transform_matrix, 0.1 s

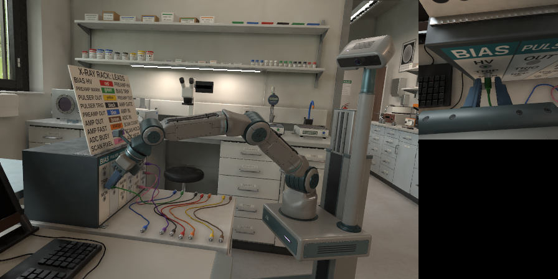R 819 132 140, 56 -20 -81, -34 -94 -1, 23. Base. Camera 708 1081 439, -21 -97 -15, -98 20 6
matrix: 0.757 -0.342 0.557 0.819 -0.279 -0.940 -0.198 0.132 0.591 -0.006 -0.807 0.140; gripper: 0.023
base: 0.000 0.000 0.000

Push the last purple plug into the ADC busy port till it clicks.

matrix: 0.794 -0.255 0.551 0.792 -0.208 -0.967 -0.147 0.142 0.571 0.002 -0.821 0.157
